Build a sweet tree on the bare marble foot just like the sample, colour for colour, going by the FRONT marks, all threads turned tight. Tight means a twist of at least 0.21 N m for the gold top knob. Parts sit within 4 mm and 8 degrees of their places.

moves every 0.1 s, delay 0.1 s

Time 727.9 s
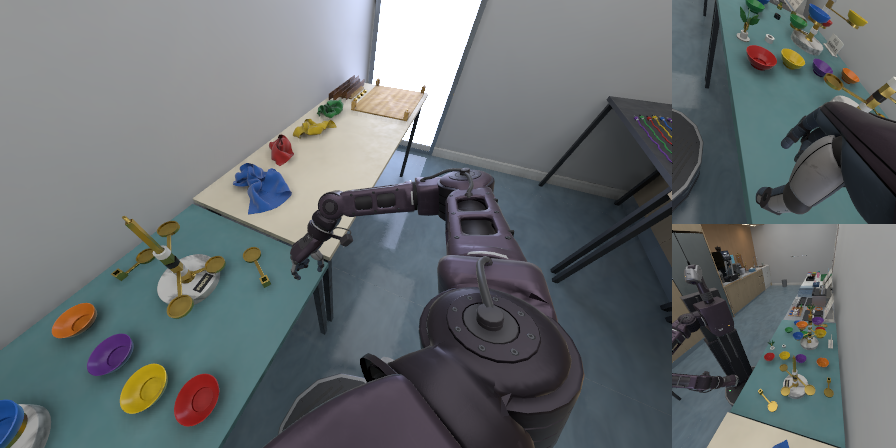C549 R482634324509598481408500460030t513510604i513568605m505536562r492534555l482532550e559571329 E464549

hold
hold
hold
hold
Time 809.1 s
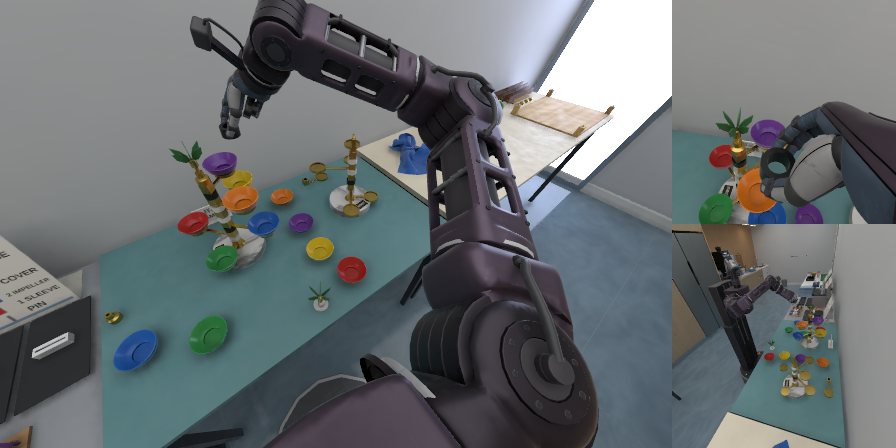C549 R451548352451585481464500593027t513519604i520558605m505559605r492536547l482535543e545537335 E464549

B536458500
B539454500
B538456500
B532462499
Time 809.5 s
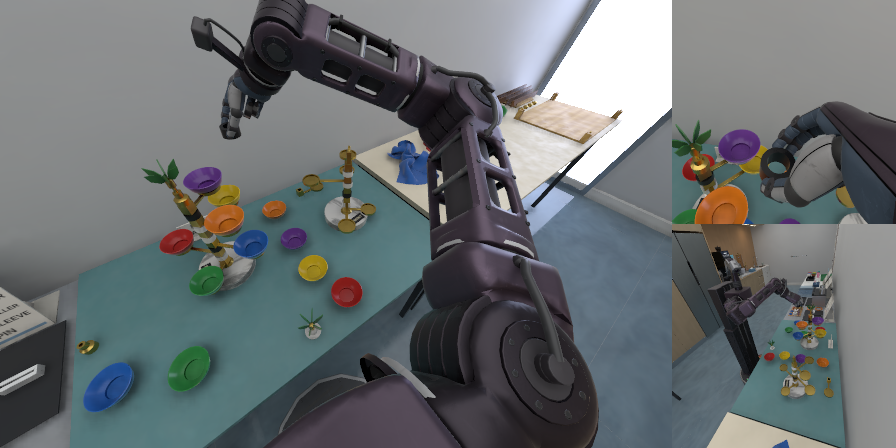C550 R451549352451585481464501593027t513519604i520558605m505559605r492536547l482535543e545537336 E464549

B524472499
B514484500
hold
hold
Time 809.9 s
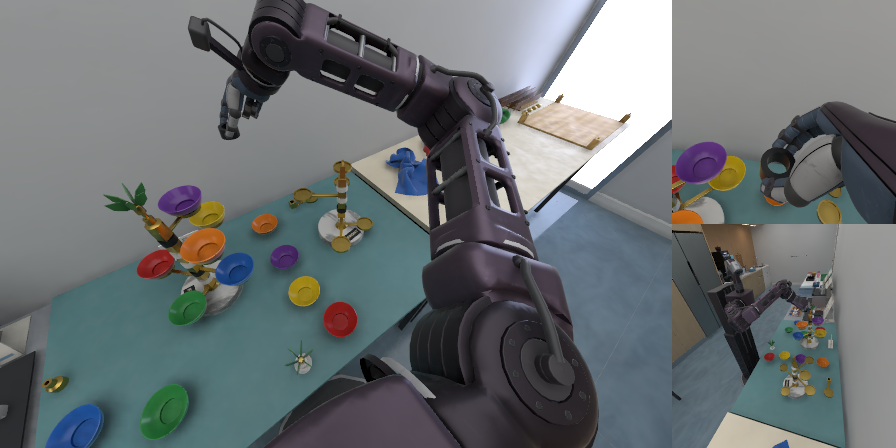C550 R451549351451585481464501593027t513519604i520558605m505559605r492536547l482535543e544537332 E464549

hold
hold
hold
hold
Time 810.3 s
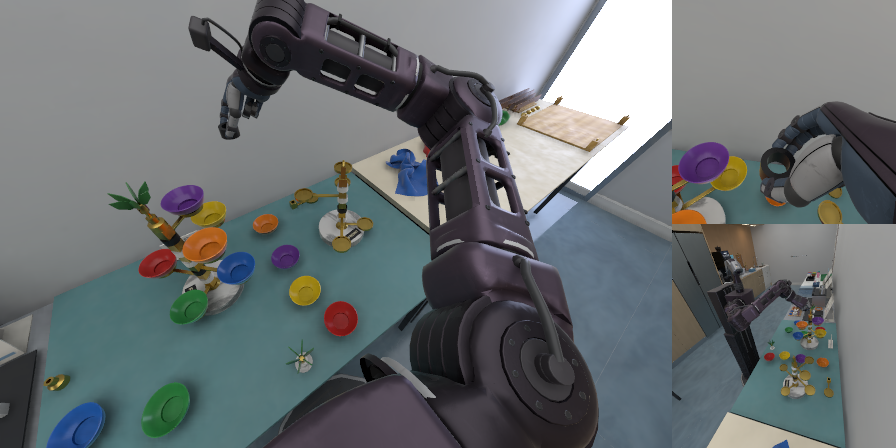C549 R451549352451585481464500593027t513519604i520558605m505559605r492536547l482535543e545537334 E464549

hold
hold
hold
hold
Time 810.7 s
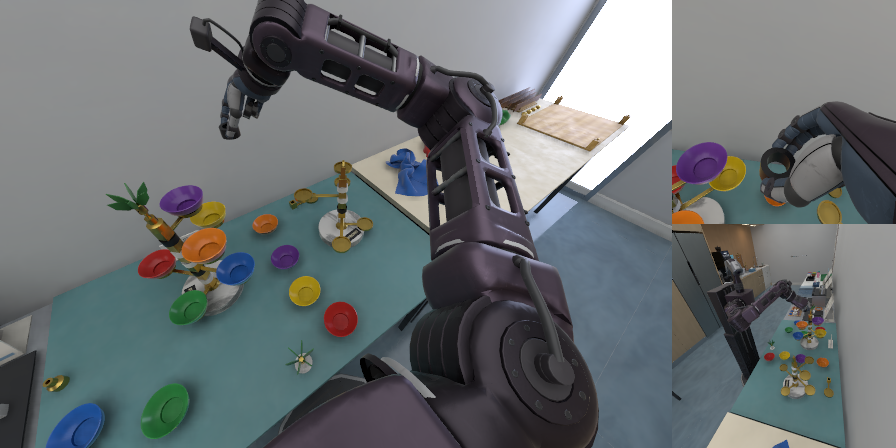C549 R451549352451585481464500593027t513519604i520558605m505559605r492536547l482535543e544537334 E464549

R505502502500499500500
R513506507
R525512514500497500500
R535517521500496500500
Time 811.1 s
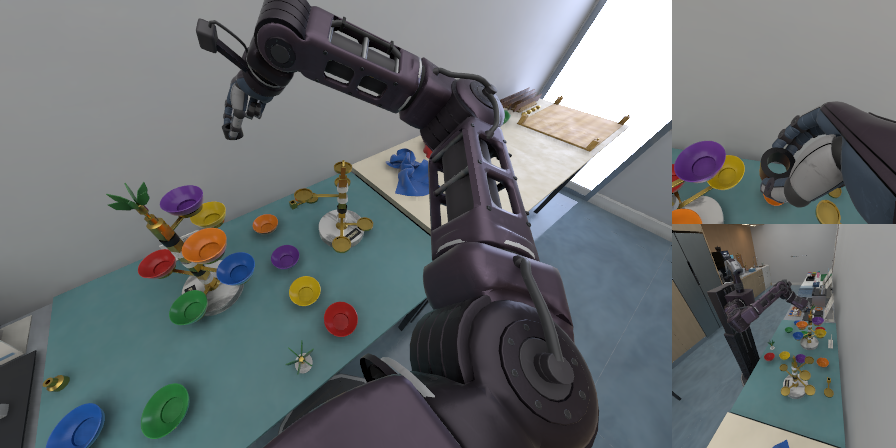C549 R454550354451585480464501593027t513519604i520558605m505559605r492536547l482535543e549539333 E464549

R546522527500494500500
R552525531500493500500
R556527534500493500500t502515496i498492498
R557528535500493500500t502517496m500492498
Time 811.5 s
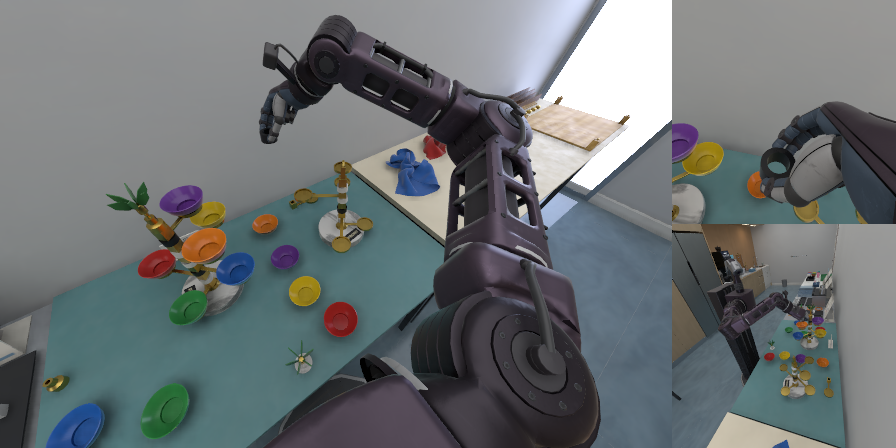C549 R468557363453585477457501590027t513519604i520558605m505559605r492536547l482535543e559545330 E464549

R557528534501493500500t502518495i498491498m500491497
R557529534501493500500
R555528533501493500500
R551528531500493500500e509506495
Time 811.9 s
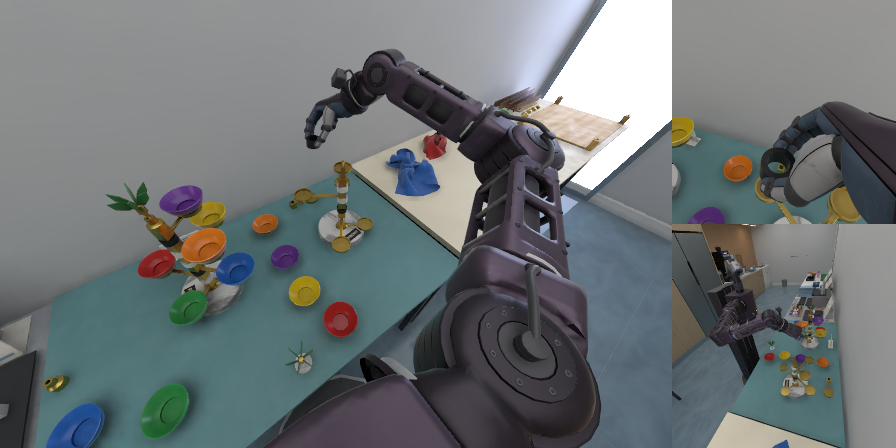C549 R490568376454585473449500586027t513519604i519558605m506559605r492536547l482535543e570551325 E464549

R543526526500494500500e504504498
R533523519501496500500
R519517511501497499500
R510512505
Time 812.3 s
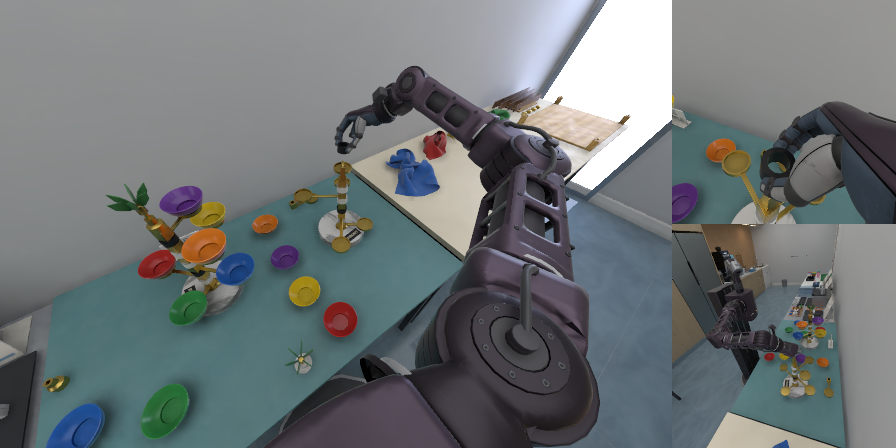C549 R507578386456584469443500582027t513519604i519558605m506559605r492536547l482535543e572553324 E464549

hold
Rt501512497i500493499m500494498
hold
Rt500513497
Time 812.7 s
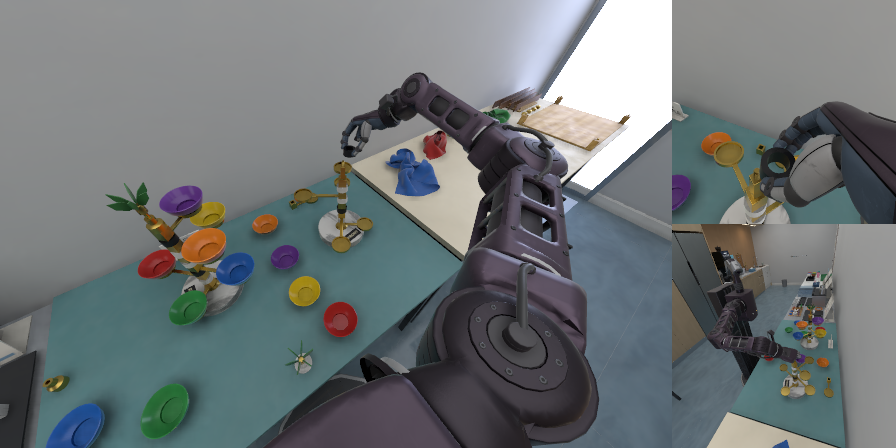C549 R509581388457585469442500581027t513519604i519558605m506559605r492536547l482535543e572554324 E464549

hold
hold
hold
R499499498
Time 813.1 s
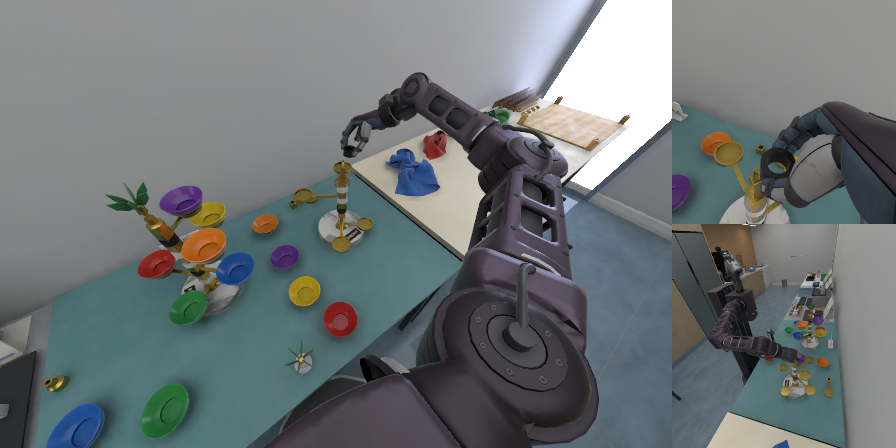C549 R509581388457585469442500581027t513519604i520558606m506559605r492536547l482535543e572554324 E464549

R498499498
hold
hold
hold
R497501497
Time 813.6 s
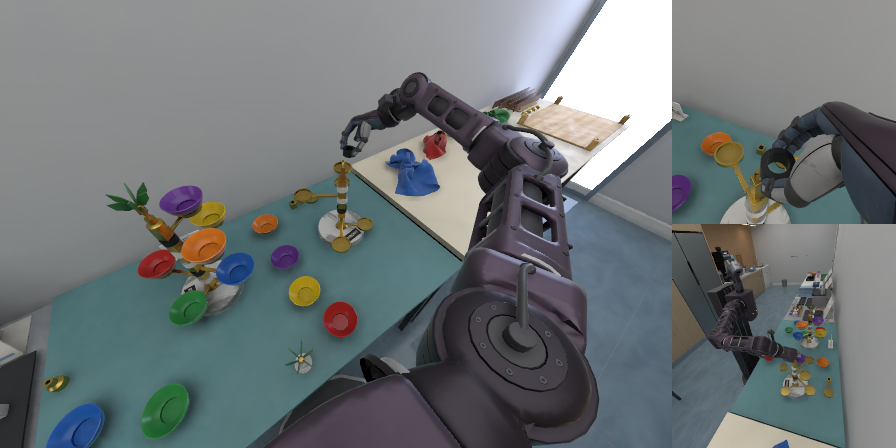C549 R509581388457585469442500581027t512519604i520558606m506559605r492536547l482535543e572554324 E464549

R494502494
R491505492501500499500
R489506491501500498500
R491508492
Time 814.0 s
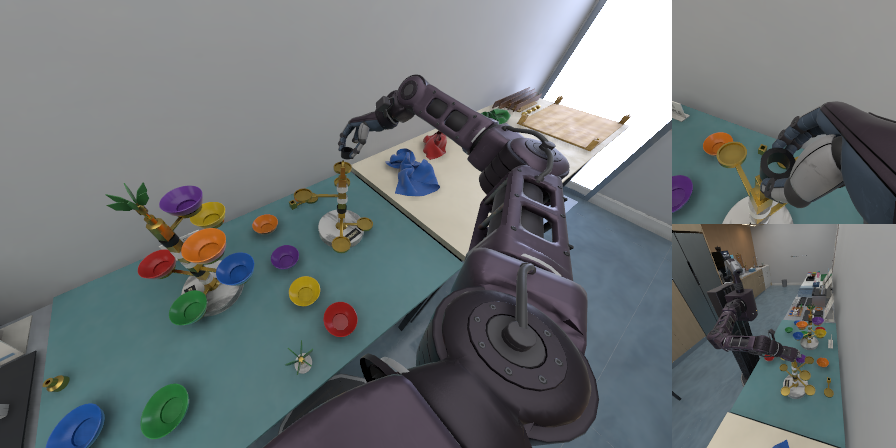C549 R507582386457585469442500581027t512519604i520558606m506559605r492536547l482535543e572554324 E464549

R495509495t502513497
R498508497
R499506499
R499503499
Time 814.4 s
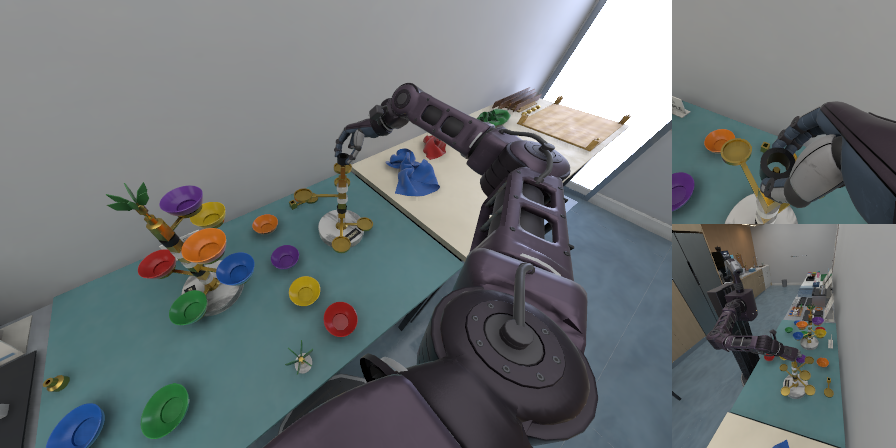C549 R505586385459586470442501581028t513519604i520558606m506559605r492536547l482535543e573555323 E464549

hold
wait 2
R500500499
R500503499
R500505499501500499500
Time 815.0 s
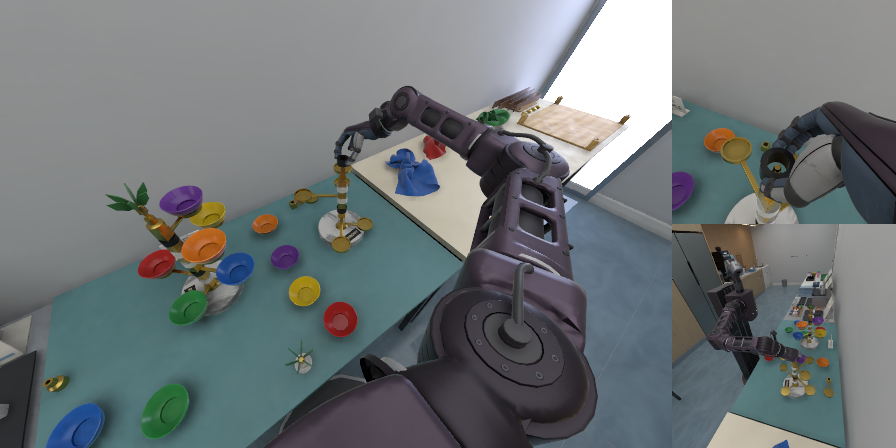C549 R505587385459586470442500581028t513519604i520558606m506559605r492536547l482535543e573555323 E464549

R499506498
R499506498
R499506498
R500506499
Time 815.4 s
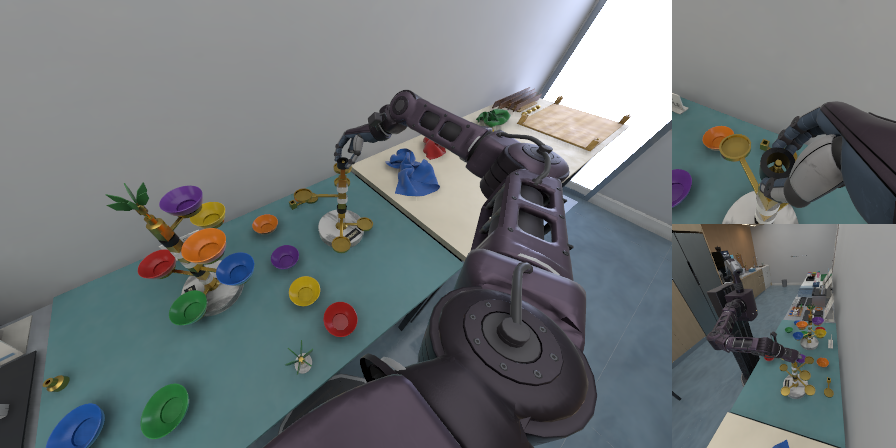C549 R505589385459586470442500581028t513519604i520558606m506559605r492536547l482535543e573555323 E464549

hold
hold
hold
R499503499
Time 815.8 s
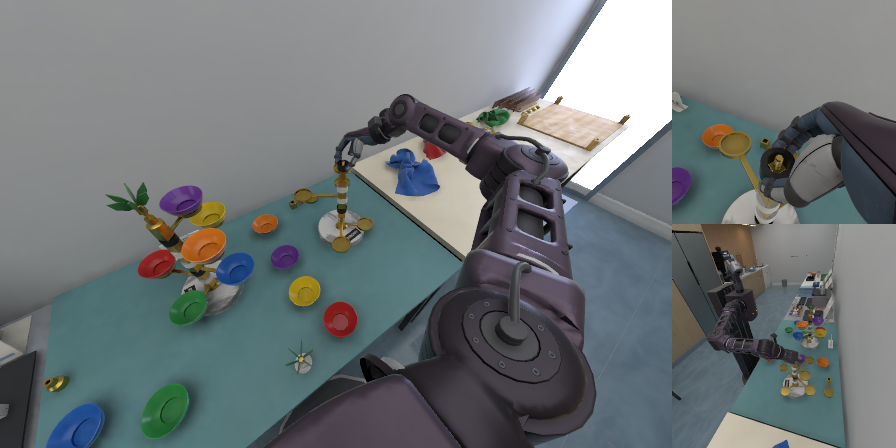C549 R505591385459586470442500581028t513519604i520558606m506559605r492536547l482535543e573556323 E464549

R499507499
R499513499499500500500
R499516499
R499516499
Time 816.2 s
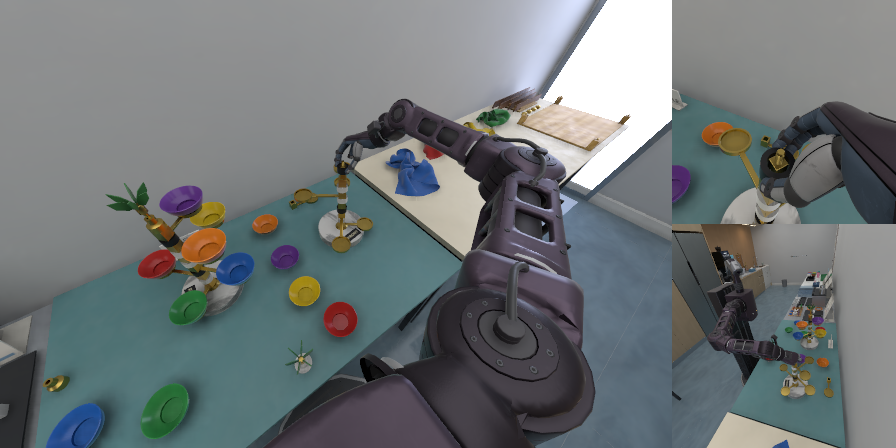C549 R505594385459586470442501581028t513519604i520558606m506559605r492536547l482535543e573557323 E464549

R499512499
R499507498
R499505498
hold
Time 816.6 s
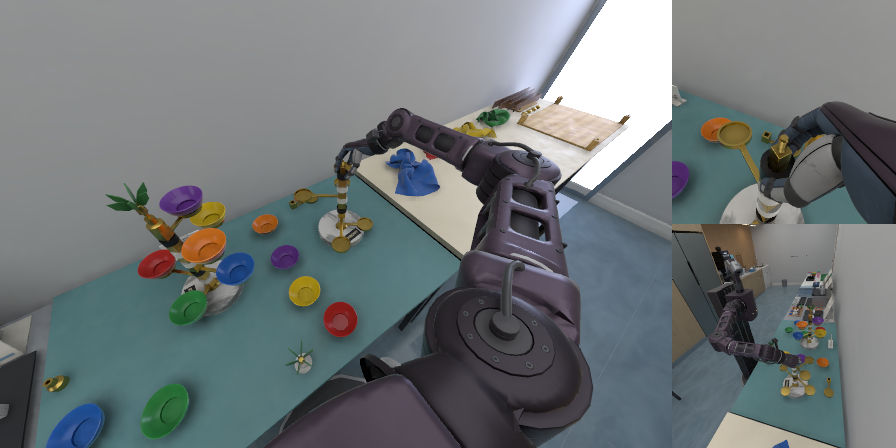C549 R505598385459586470442501581028t513519604i520558606m506559605r492536547l482535543e573558323 E464549

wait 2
Rt500507499i499496499m500497499
Rt499500500i500499500m500499500
Rt500498500i500502500m500502500
Rt500496500i500504500m500504500
Rt500490500i500513500m500511500r500500501l500500501
Rt500487500i500514500m500513500r500497503l501498504
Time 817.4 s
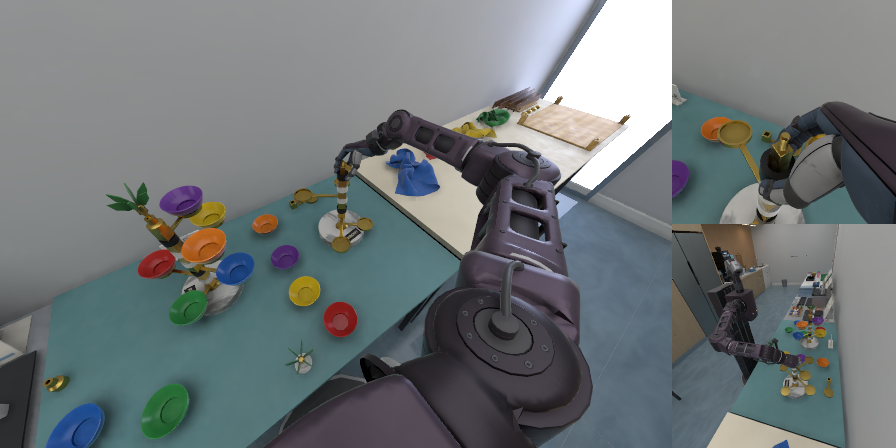C549 R505599385459586470442501581032t513516604i520560606m506561605r492536547l482535543e573558323 E464549

Rt500491500m499509500r500498505l500499503
Rt500496500i500504499r500499503l500498504
Rr500500502l500499503
Rr500501503
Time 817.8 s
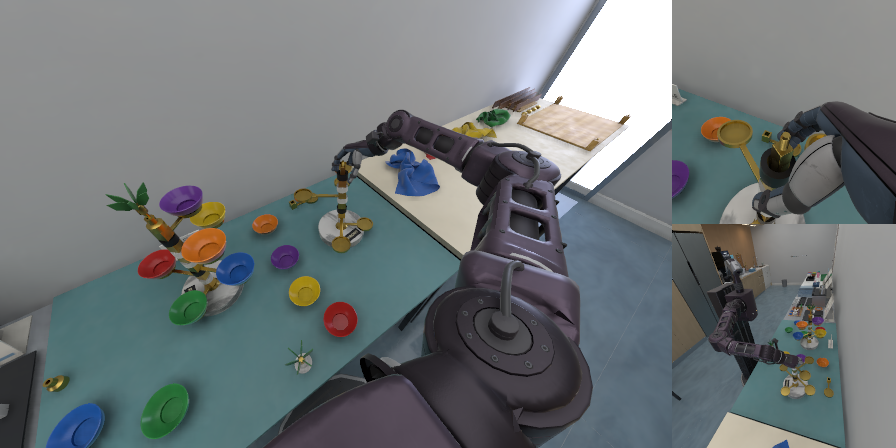C549 R505599385459586470442501581056t513505605i520574606m505573605r492534551l482534547e573558323 E464549

hold
Ri500499500r500500503l501500501
Rl501500501
hold
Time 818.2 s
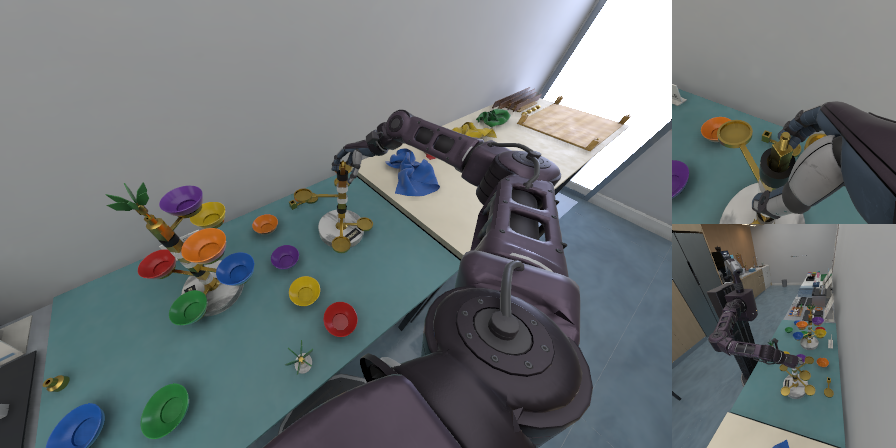C549 R505599385459586470442501581056t513504605i520573605m505573605r492534555l482533550e573558323 E464549

R501497500l500500501
R503495502
R507492504
R511488507
R515483510
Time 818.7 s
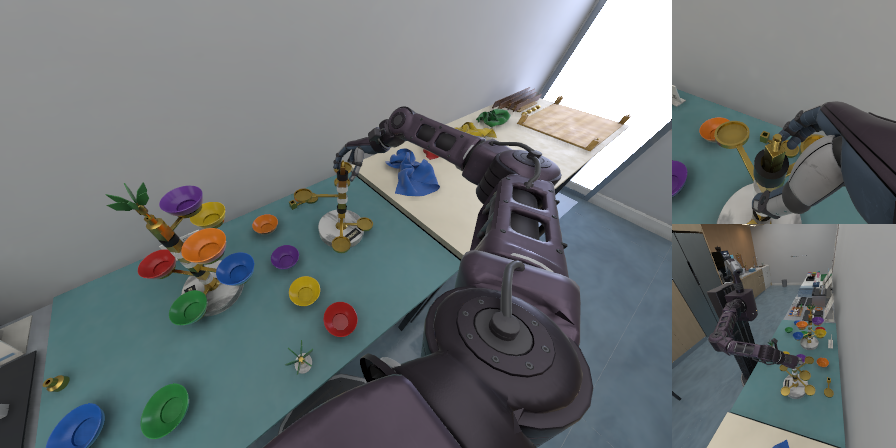C549 R507597386459586470442501581056t513504605i520573605m505573605r492534555l482533550e573558323 E464549

R518478512
R517472512501500500500
R514464510
R510460506
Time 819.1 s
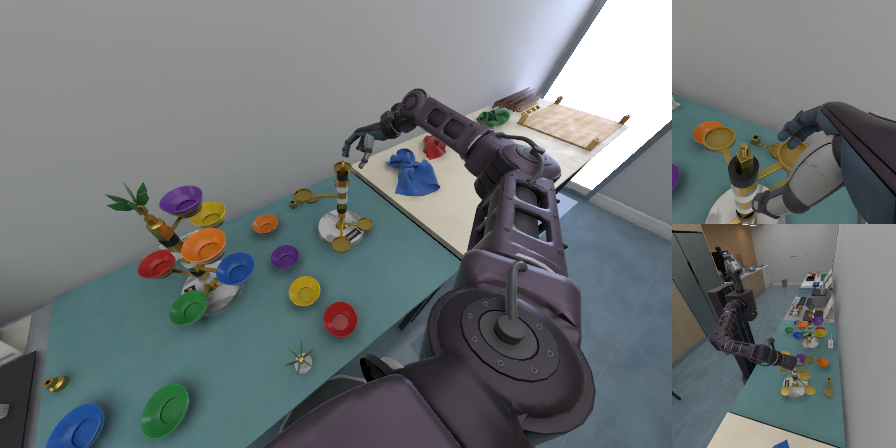C549 R513589391459586470442500581056t513504605i520573605m505573605r492534555l482533550e572556324 E464549

R505458503
R502464500
R500472499
R500482499
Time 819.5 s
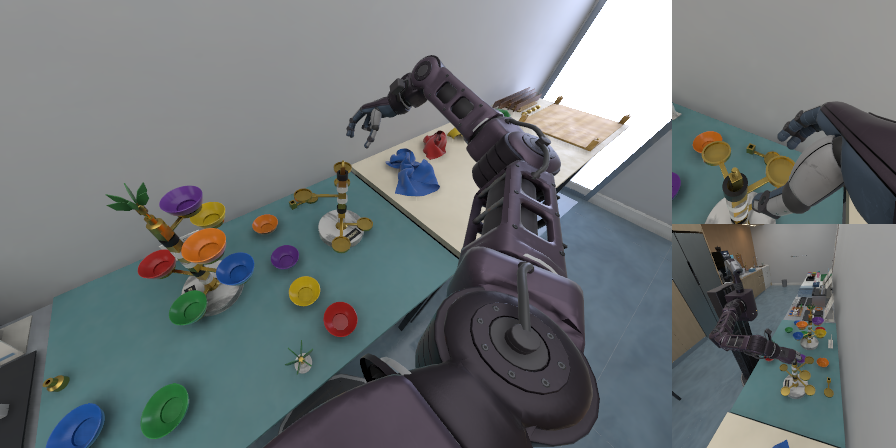C549 R515575392459586470442500581056t513504605i520573605m505573605r492534555l482533550e570552325 E464549

Re498494500
hold
hold
R499500498
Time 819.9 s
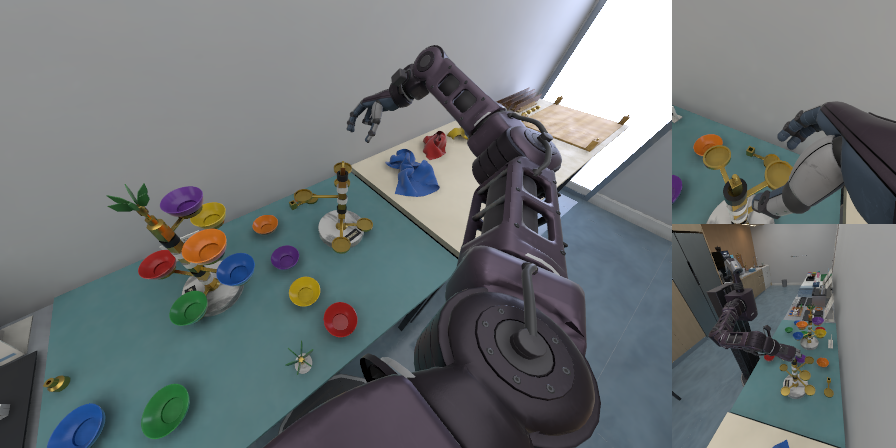C549 R515572392459586470442500581056t513504605i520573605m505573605r492534555l482533550e569551326 E464549

hold
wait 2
B500499506
B501497516
B502495529
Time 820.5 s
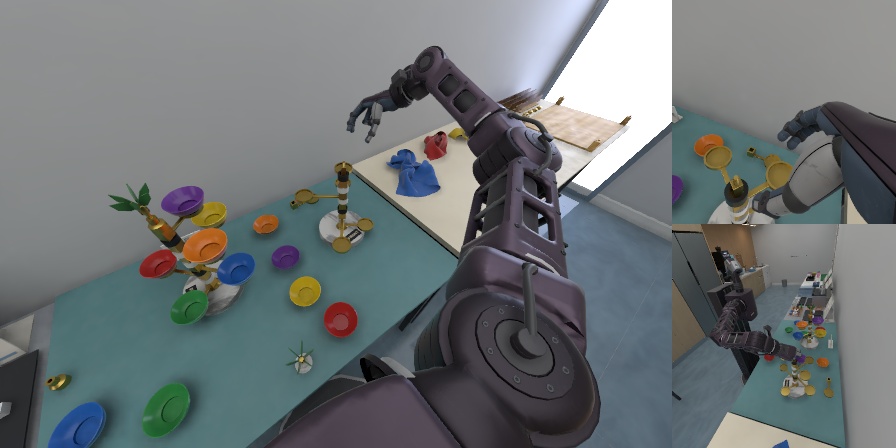C549 R515572392459586470442500581056t513504605i520573605m505573605r492534555l482533550e569551326 E464549

B502493540
B502492551
B503490561
B504489569
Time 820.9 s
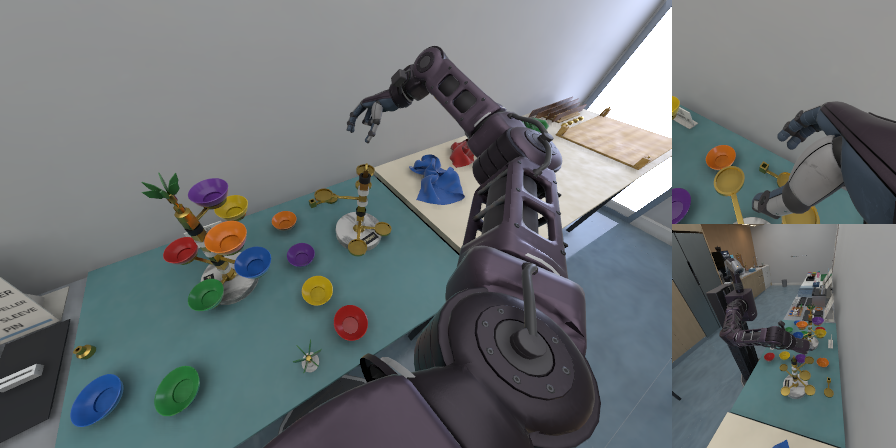C549 R515572392459586470442500581056t513504605i520573605m505573605r492534555l482533550e569551326 E464549

B505487575
B505486580
B505486582
B505487583
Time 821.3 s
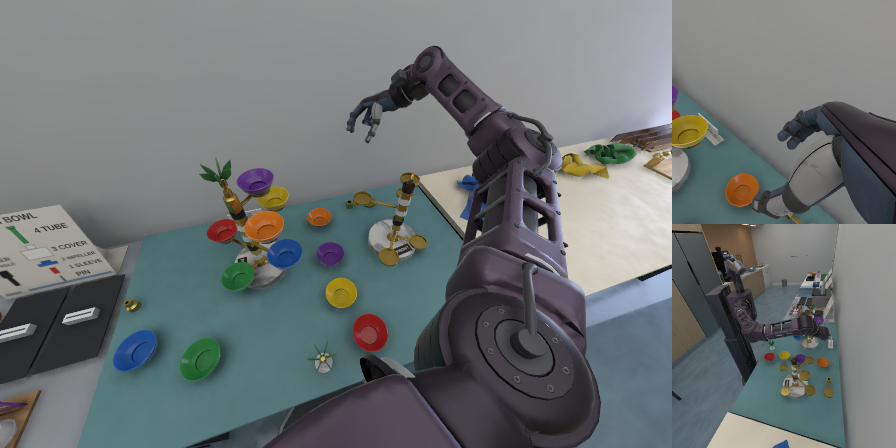C549 R515572392459586470442500581056t513504605i520573605m505573605r492534555l482533550e572551323 E464549

B505487583
B505487581
B504487575
B504488568
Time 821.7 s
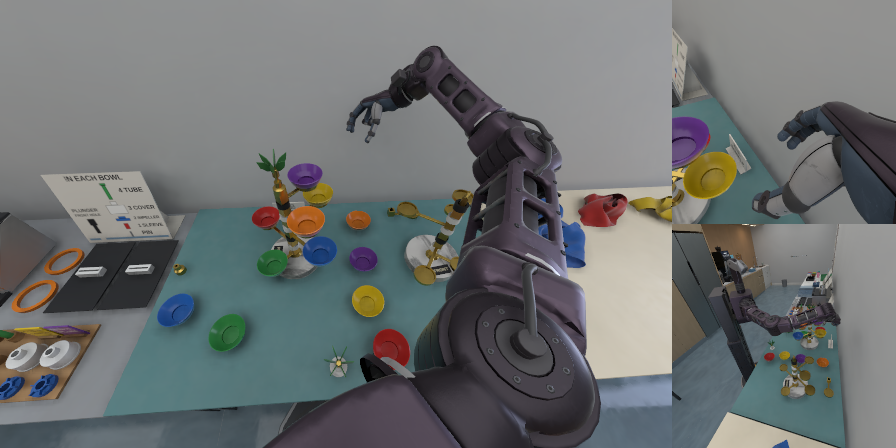C549 R515572392459586470442500581056t513504605i520573605m505573605r492534555l482533550e572551323 E464549

B503490559
B503492551
B502493541
B502495529
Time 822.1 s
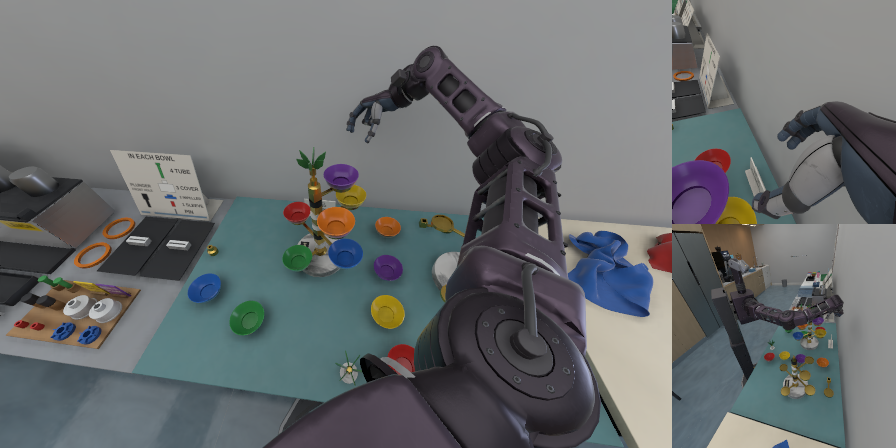C550 R515572392459586470442500581056t513504605i520573605m505573605r492534555l482533550e570551324 E464549

B501497516
hold
hold
hold
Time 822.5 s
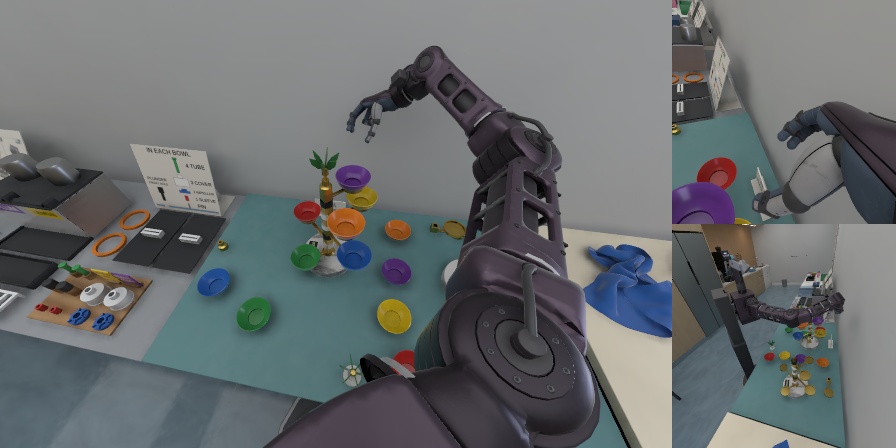C550 R515572392459586470442500581056t513504605i520573605m505573605r492534555l482533550e569551326 E464549

hold
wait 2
Rt500499500i499502501m500497499
Rt499495500i497507501m499485493
Rt500489500i495512500m499467476
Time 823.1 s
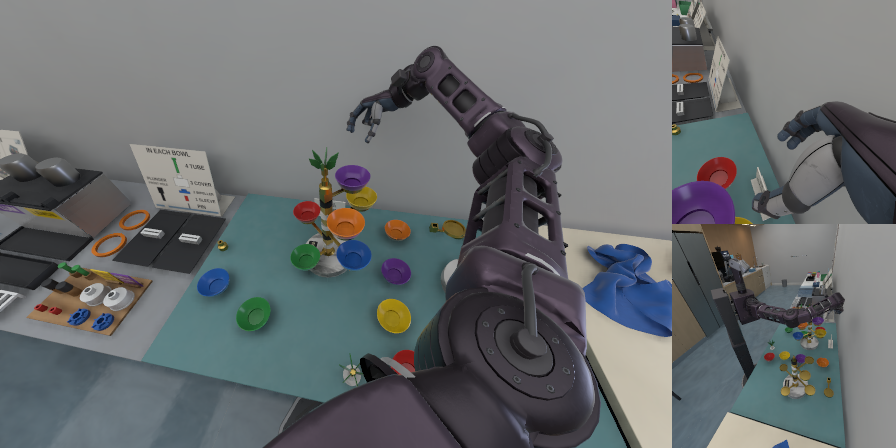C549 R515572392459586470442500581057t513504605i520575606m505571604r492534555l482533550e569551326 E464549

Rt500487499i495512498m500469463
Rt500491498i495507498
Ri497503499m501495485
Rm501498494
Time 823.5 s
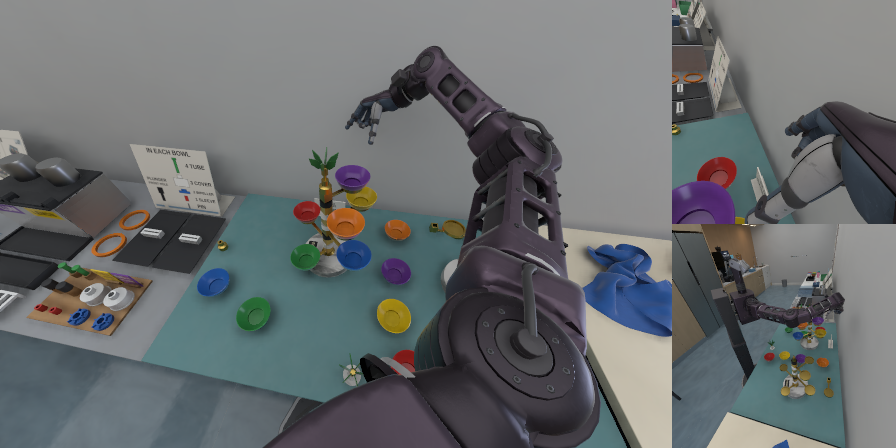C549 R515572392459586470442500581058t513491604i514587605m505538570r492534555l482533550e569551326 E464549

Rt500499500m500500496
Rm500500497
hold
hold
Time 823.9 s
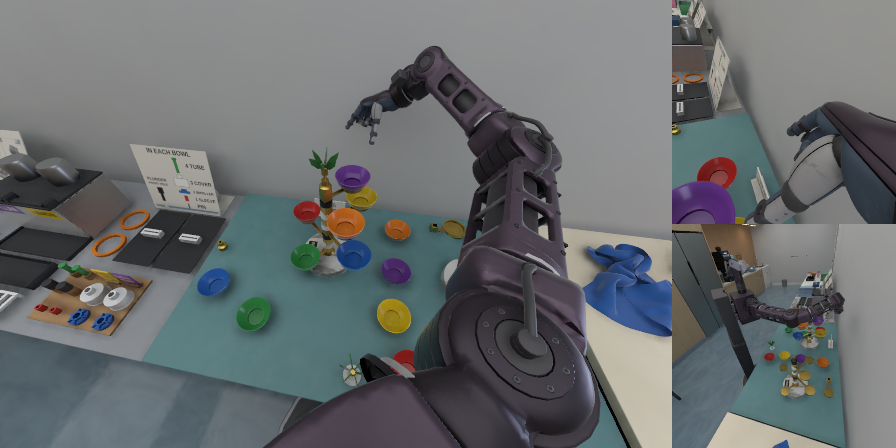C549 R515572392459586470442500581060t513489603i513588604m505537563r492534555l482533550e569551326 E464549

R504503498500504500500t500509501i500490501
R509509497501508499500t500511501i500488501
R518518495501516498500t500514500i500487500
R525525494502522498500t500512500i500489500
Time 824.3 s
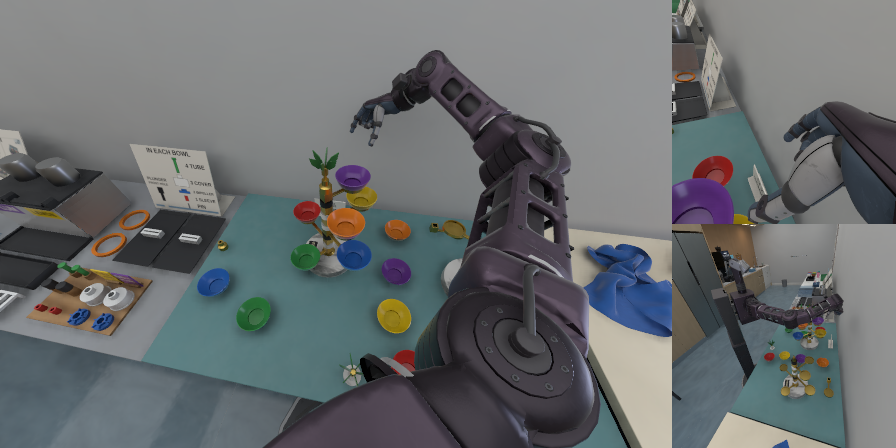C549 R517574392458587474447500585045t513499604i513577605m505536563r492534555l482533550e572551324 E464549

R533532492502529498500t500506500i500495500
R537537491502534497500t500503500i500499500
R539539490502536496500t500507500i500495500m500500499l500500499
R538540490502536496500t500504500i500497500l501500500
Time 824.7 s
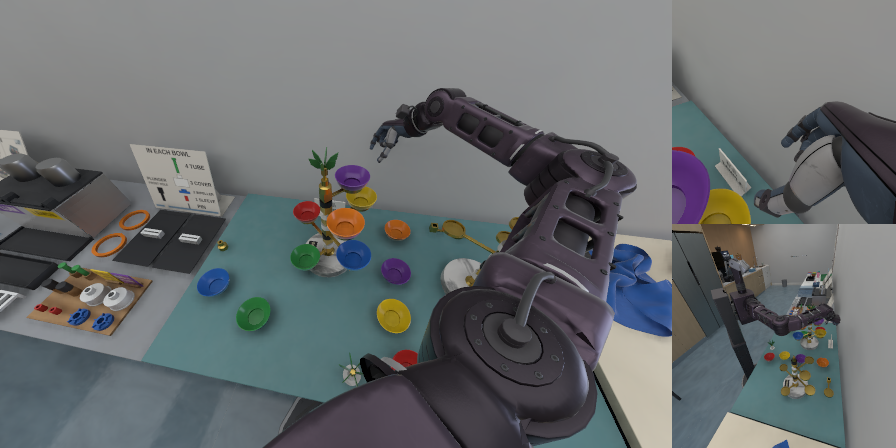C549 R530587390455589492483500598033t513508604i513570605m505536563r492534555l482533550e585552313 E464549

R538541490501537496500t500505500i500493500l500500499
R538541491500537497500t500499500i500501500l500500501
R538540492500537497500t500499500m500500501
R539540493500537496500
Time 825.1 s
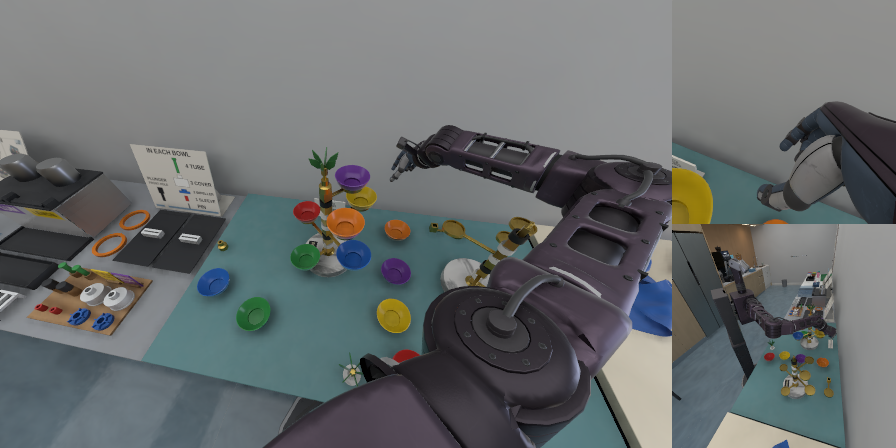C549 R544602388460591513529498596027t513512604i513566605m505536562r492534555l482533550e593551305 E464549

R538540493500537495500i500501500
R538541493499538495500
R538541494499537496500l500500499
R538541494498537496500
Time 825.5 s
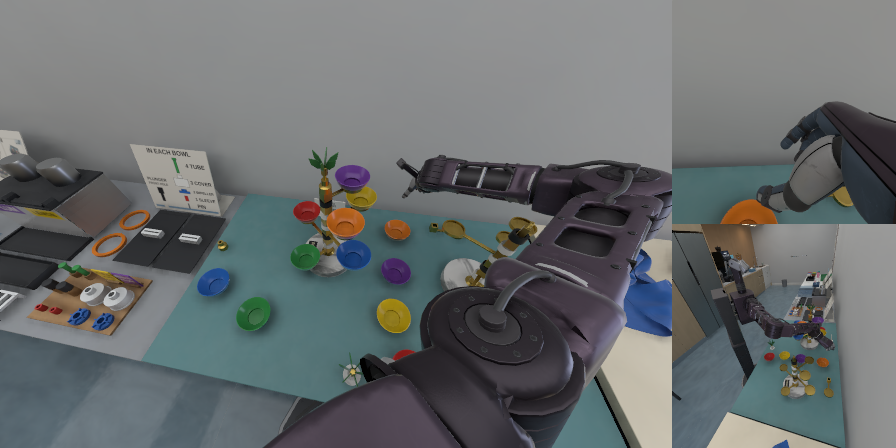C549 R559618386475593528569496572029t513511604i513568605m505536563r492534555l482533551e592552305 E464549

R538541494497538496500
R538541494497538497500
R538541494497538497500
R538541494496537497500e474522522
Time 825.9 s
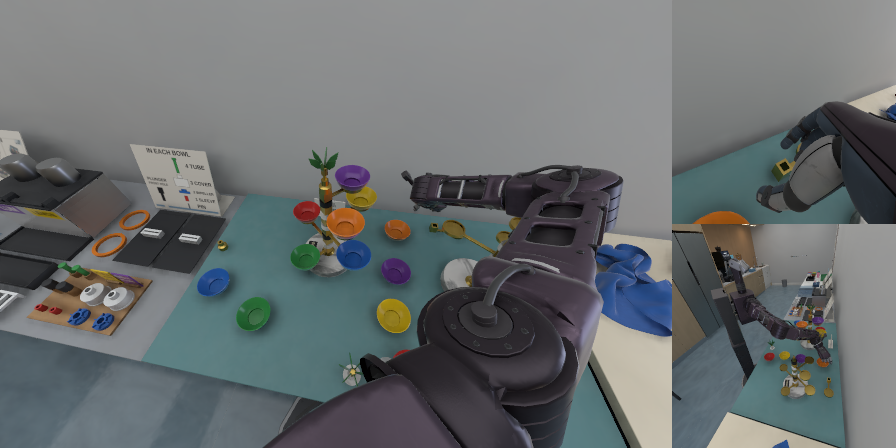C549 R576635384496594533596495528029t513511604i513568605m505536563r492534555l482533550e585559313 E464549

R534537495496534498500e471522523
R528530497497529499500
R521522497498522499500
R514515497498515499500
